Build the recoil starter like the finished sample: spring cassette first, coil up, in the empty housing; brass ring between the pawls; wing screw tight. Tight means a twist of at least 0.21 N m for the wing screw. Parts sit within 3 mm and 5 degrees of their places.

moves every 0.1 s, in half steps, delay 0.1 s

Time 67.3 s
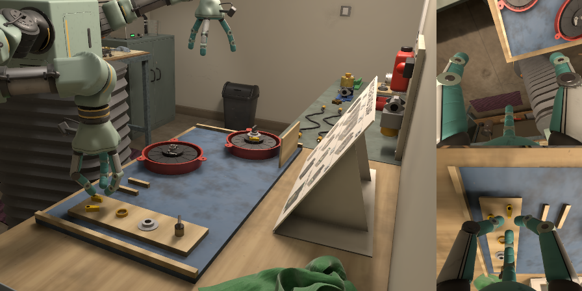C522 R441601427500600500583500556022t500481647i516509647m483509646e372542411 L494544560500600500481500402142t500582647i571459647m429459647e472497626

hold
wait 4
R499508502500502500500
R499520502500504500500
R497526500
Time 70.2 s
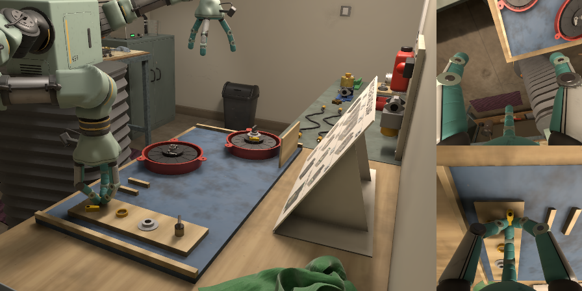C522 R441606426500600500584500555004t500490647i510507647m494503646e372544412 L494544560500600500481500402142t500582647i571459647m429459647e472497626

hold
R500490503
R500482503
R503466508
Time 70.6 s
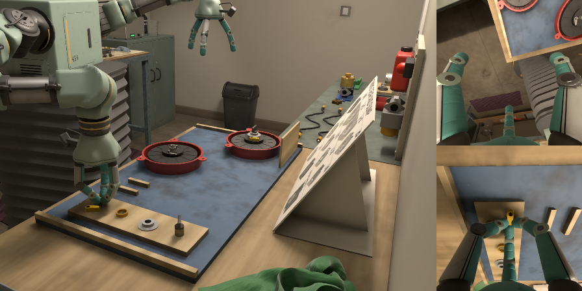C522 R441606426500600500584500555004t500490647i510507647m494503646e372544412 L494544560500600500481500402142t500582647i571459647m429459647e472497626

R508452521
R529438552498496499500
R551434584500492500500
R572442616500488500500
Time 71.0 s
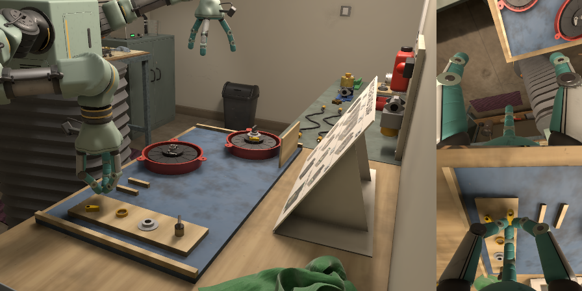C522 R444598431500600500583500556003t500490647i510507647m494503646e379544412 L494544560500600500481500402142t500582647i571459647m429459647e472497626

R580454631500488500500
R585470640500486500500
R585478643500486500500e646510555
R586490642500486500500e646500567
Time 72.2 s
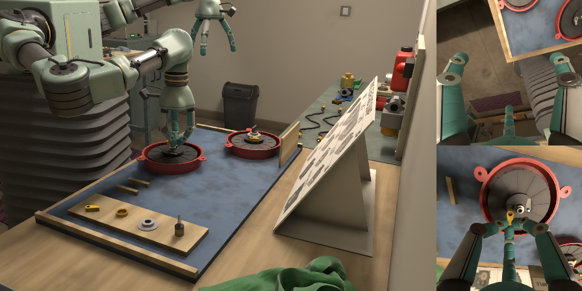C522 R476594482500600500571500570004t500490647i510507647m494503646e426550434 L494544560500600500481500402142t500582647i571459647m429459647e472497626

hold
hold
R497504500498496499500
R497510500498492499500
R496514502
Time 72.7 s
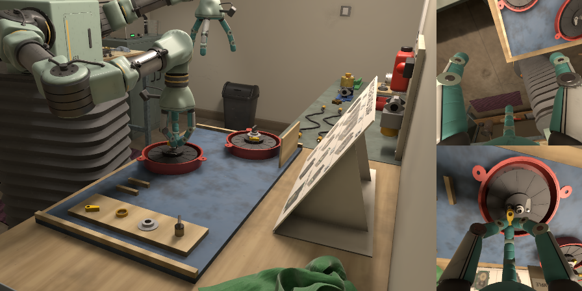C522 R476595482500600500571500571004t500490647i510507647m494503646e426550434 L494544560500600500481500402142t500582647i571459647m429459647e472497626

R496510502
R496506502
hold
R499498502
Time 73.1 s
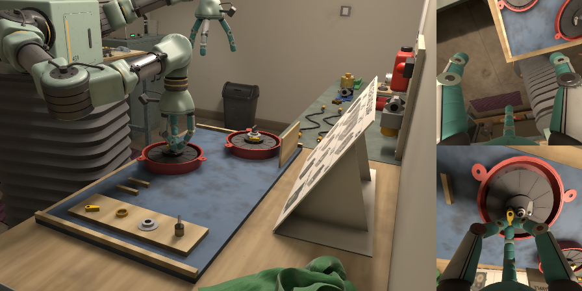C522 R476597482500600500569500573004t500490647i510507647m494503646e426551434 L494544560500600500481500402142t500582647i571459647m429459647e472497626

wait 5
R499500502
R499502502i496494497
R499504502
R496504502
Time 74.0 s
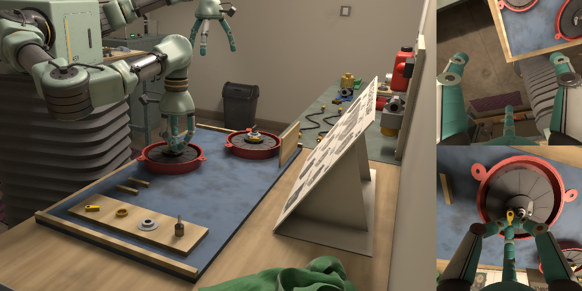C522 R476597482500600500569500573004t500490647i510507647m494503646e426551434 L494544560500600500481500402142t500582647i571459647m429459647e472497626

R496504502
hold
R499500502
hold
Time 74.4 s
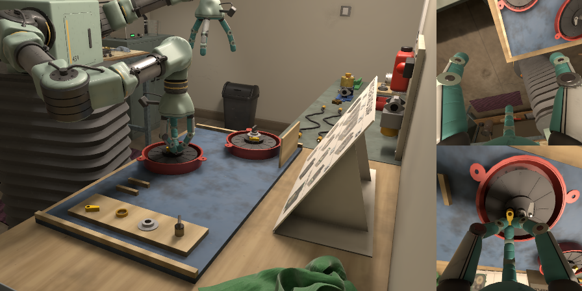C522 R476598482500600500569500573004t500490647i510507647m494503646e426552434 L494544560500600500481500402142t500582647i571459647m429459647e472497626

hold
hold
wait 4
R499500502i497497498
Rt500501500i499499500m501500500
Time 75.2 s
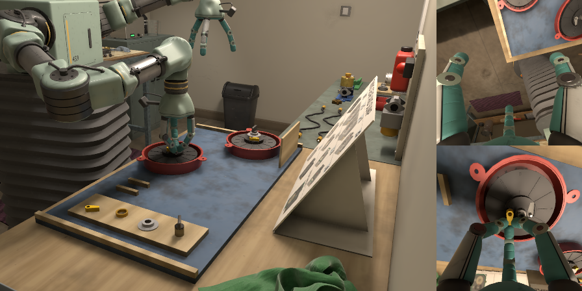C522 R476599482500600500569500573003t500490647i510506647m494503646e426552434 L494544560500600500481500402142t500582647i571459647m429459647e472497626

Rt500499500i501500500m499500500
Rt500498500i502501500m498501500
Rt500497500i504502500m497502500
Rt500497499m497502500
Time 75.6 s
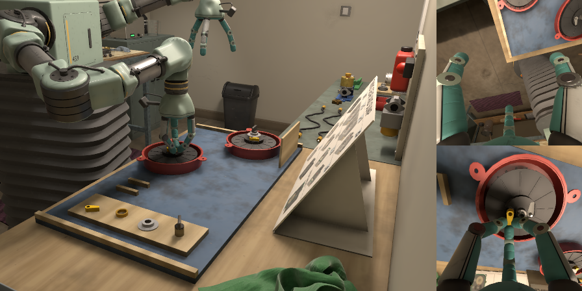C522 R476599482500600500569500573007t500487647i510507646m493504646e426552434 L494544560500600500481500402142t500582647i571459647m429459647e472497626

Ri504502501
Rt500499500i505502501
Ri506502501
R496492502i506502502
R496484502i506502502
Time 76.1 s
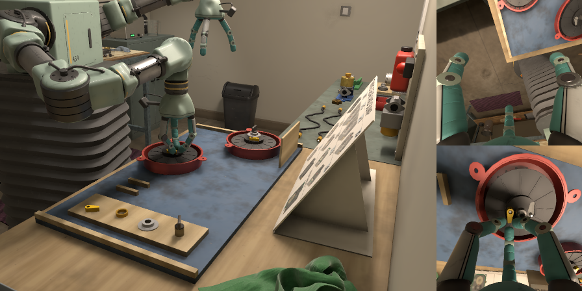C522 R476599482500600500569500573011t500485647i512508645m491505646e426552434 L494544560500600500481500402142t500582647i571459647m429459647e472497626

R496478502i507502502
R497476503i506501502
R499480502i504500502m499501500
R499486502i497498500m498501501
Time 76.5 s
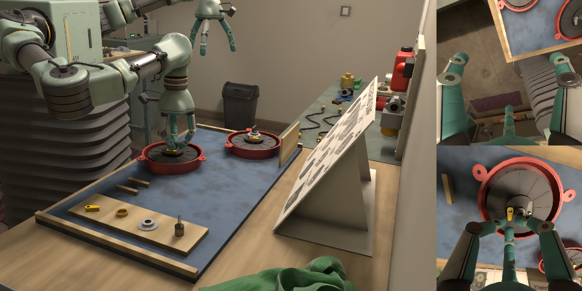C522 R476595482500600500569500573015t500485647i518510648m490505646e426550434 L494544560500600500481500402142t500582647i571459647m429459647e472497626

Ri495498499m497502501
Ri495498499
R499496502
hold
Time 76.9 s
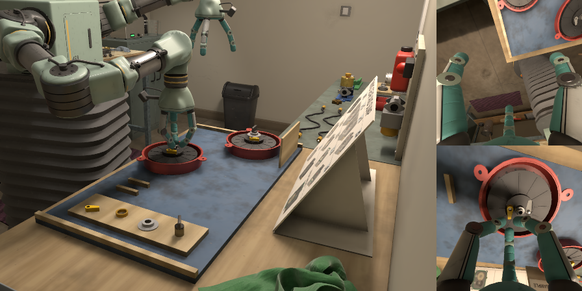C522 R476595482500600500569500573014t500485647i513508647m488507647e426550434 L494544560500600500481500402142t500582647i571459647m429459647e472497626

hold
R489490485500498500500t500496500i504502500m496502500
R478486462500494500500
R458482423500490500500
R440486392500486500500i501501500
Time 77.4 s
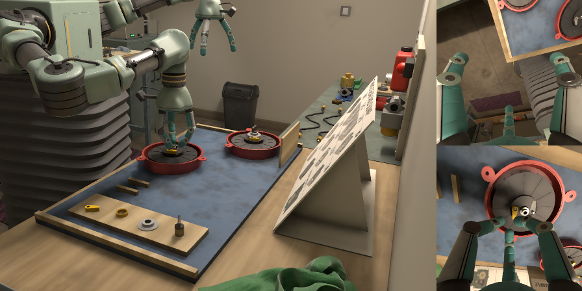C522 R473593477500600500566500575021t500481647i516509647m484509647e422548430 L494544560500600500481500402142t500582647i571459647m429459647e472497626

R427490367500484500500
R421496359502482501500
R419500355502482501500
R421504357500480500500
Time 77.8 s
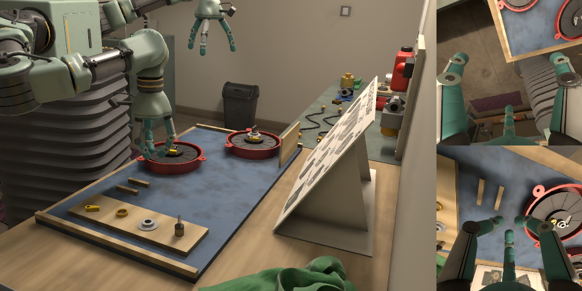C522 R462593456500600500560500580022t500481647i516510647m484509647e406545420 L494544560500600500481500402142t500582647i571459647m429459647e472497626

R422508355500480500500
R424514359500482500500
R432522374500484500500
R443528398498484499500
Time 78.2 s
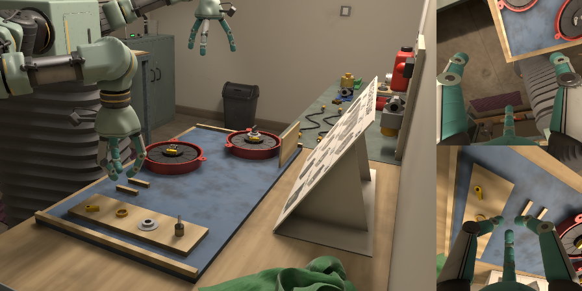C522 R449595431500600501550499587022t500481647i516510647m484509647e383540412 L494544560500600500481500402142t500582647i571459647m429459647e472497626

R460530433497488500500
R475526462497492500500
R489516485
hold
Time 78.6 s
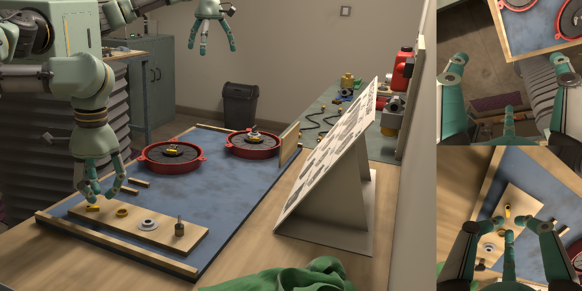C522 R442600418500600500544500590022t500481647i516510647m484509647e372538411 L494544560500600500481500402142t500582647i571459647m429459647e472497626

hold
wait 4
R499496504
hold
hold
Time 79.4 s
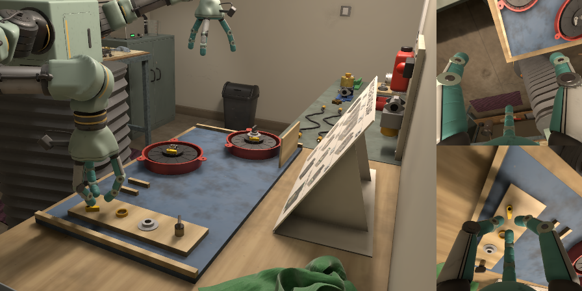C522 R442601418500600500544500590022t500481647i516510647m484509647e372539411 L494544560500600500481500402142t500582647i571459647m429459647e472497626

hold
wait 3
R499508504
R500520503
R500526503
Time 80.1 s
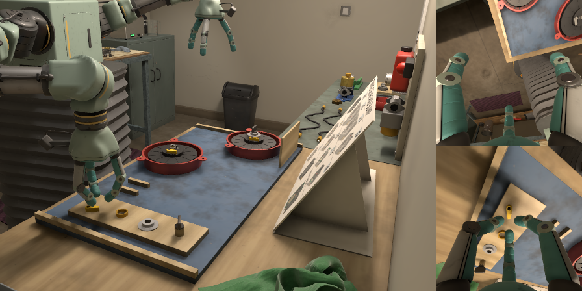C522 R443601418500600500544500590022t500481647i516510647m484509647e372539411 L494544560500600500481500402142t500582647i571459647m429459647e472497626

R499524502
R497518503
R497512503
hold
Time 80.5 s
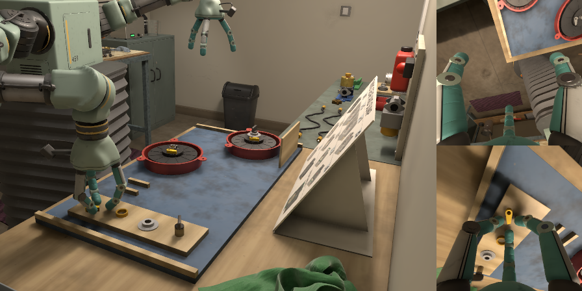C522 R443606418500600500544500590022t500481647i516510647m484509647e372540411 L494544560500600500481500402142t500582647i571459647m429459647e472497626

hold
hold
Rt500506500i495497500m505497500
hold
Rt500506499i495497499m505497499
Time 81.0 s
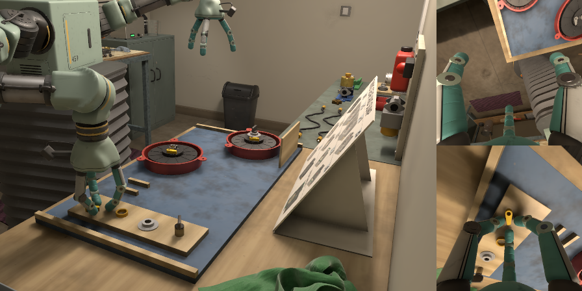C522 R443606418500600500544500590014t500485647i513508647m487508647e372540411 L494544560500600500481500402142t500582647i571459647m429459647e472497626

R499498502t500506499i495497499m505497499
Rt500506500i495497500m505497500
Rt500500499i500499500
Rt500499499m504498500
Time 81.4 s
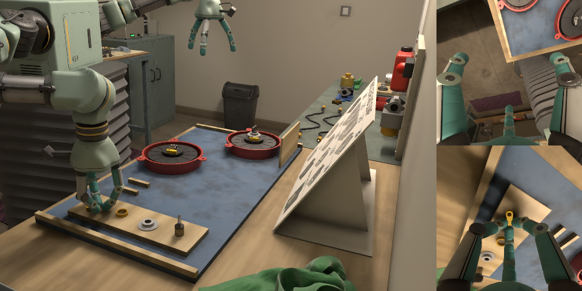C522 R443606418500600500544500590006t500489648i511507648m491505647e372540411 L494544560500600500481500402142t500582647i571459647m429459647e472497626

Rt500503499i498498499m501499499
Rt500507498i494496497m504498497
hold
hold
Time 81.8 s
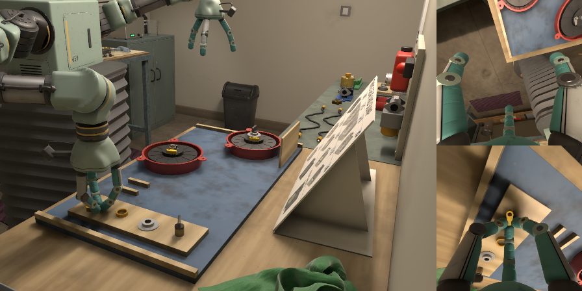C522 R443606418500600500544500590004t500490647i510507647m494504646e373540411 L494544560500600500481500402142t500582647i571459647m429459647e472497626

hold
R499490502
R499482504
R501468508500496500500
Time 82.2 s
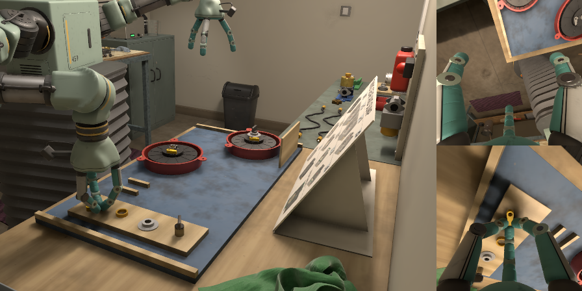C522 R443606418500600500544500590003t500490647i510507647m494504646e373540411 L494544560500600500481500402142t500582647i571459647m429459647e472497626

R504456520500490500500
R513446546500470500500
R523444574500446500500
R531450596500418500500
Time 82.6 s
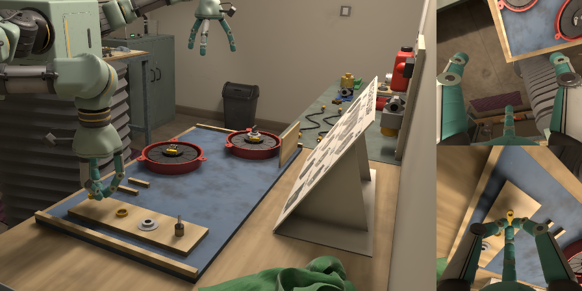C522 R445598424500600500530500595003t500490647i510507647m494504645e375539411 L494544560500600500481500402142t500582647i571459647m429459647e472497626

R536460605500396500500
R536470611500384500500
R536476614500378500500
R536480614500378500500
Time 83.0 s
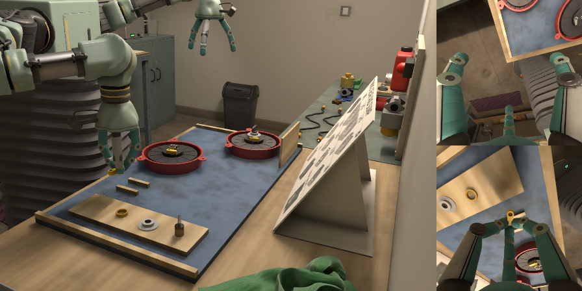C522 R450593440500600500475500597003t500490647i510507647m494504645e384539412 L494544560500600500481500402142t500582647i571459647m429459647e472497626

R536484614500378500500
R536488614500378500500
R538490615500378500500
R538494615502376501500
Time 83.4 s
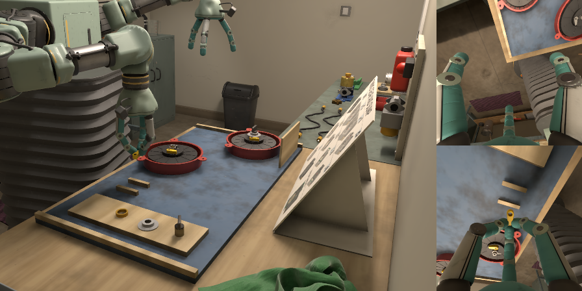C522 R458590462500600500412500547003t500490647i510507647m494504645e403538418 L494544560500600500481500402142t500582647i571459647m429459647e472497626

R538496615503378500500i495494497
R538500615501378498500
R537502612501380498500
R532508603500386500500
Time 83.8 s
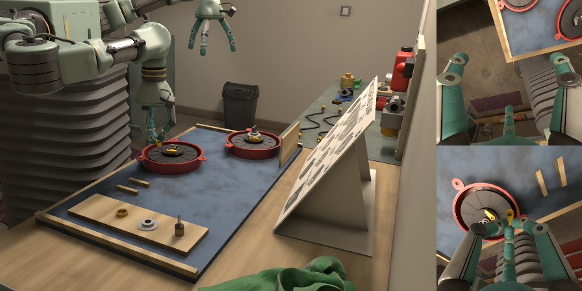C522 R464591482500600500403500476003t500490647i510507647m494504645e420536427 L494544560500600500481500402142t500582647i571459647m429459647e472497626

R527510587500400500500
R517516560500428500500
R509516535501458498500
R501512514501482498500
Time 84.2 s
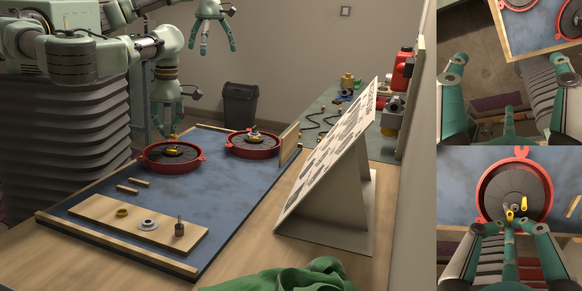C522 R468593494499600500424499435003t500490647i510507647m494504645e429535434 L494544560500600500481500402142t500582647i571459647m429459647e472497626

R499504504
hold
hold
hold
hold
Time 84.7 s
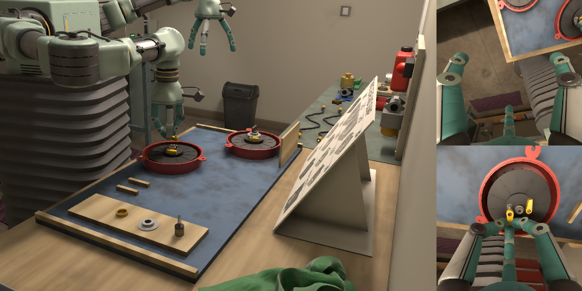C522 R469594494500600500428500431003t500490647i510507647m494504645e430535435 L494544560500600500481500402142t500582647i571459647m429459647e472497626

hold
R497498500
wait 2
R498506499500496500500
R500514500500492500500
R500516500
R499512502
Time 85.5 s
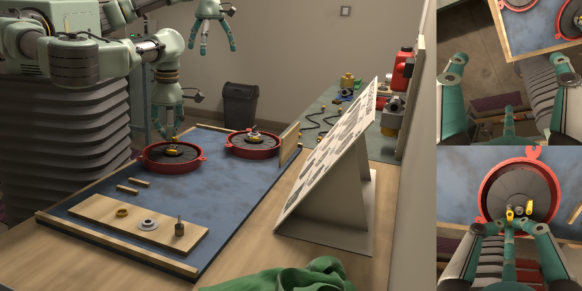C522 R469596494500600500429500429003t500490647i510507647m494504645e430537435 L494544560500600500481500402142t500582647i571459647m429459647e472497626

R497506500
hold
hold
hold
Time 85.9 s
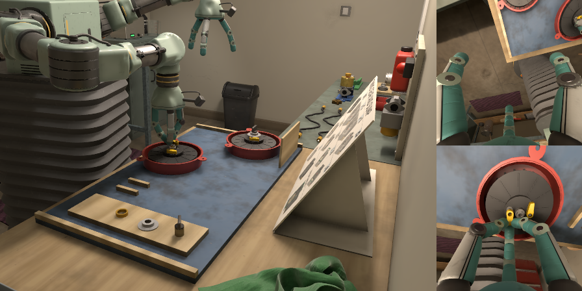C522 R469597494500600500430500429003t500490647i510507647m494504645e430537435 L494544560500600500481500402142t500582647i571459647m429459647e472497626

R497498503
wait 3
R499498502
hold
R499500502
hold
R497502503
R499502502
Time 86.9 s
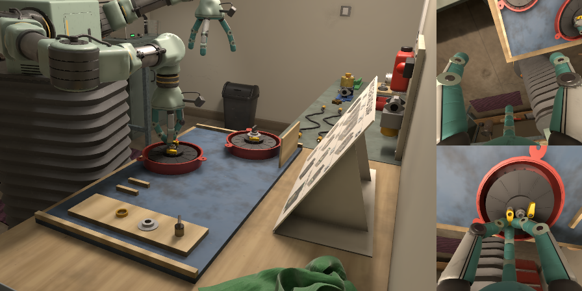C522 R469598494500600500430500429003t500490647i510507647m494504645e430537435 L494544560500600500481500402142t500582647i571459647m429459647e472497626

R499504502
hold
hold
R497500500
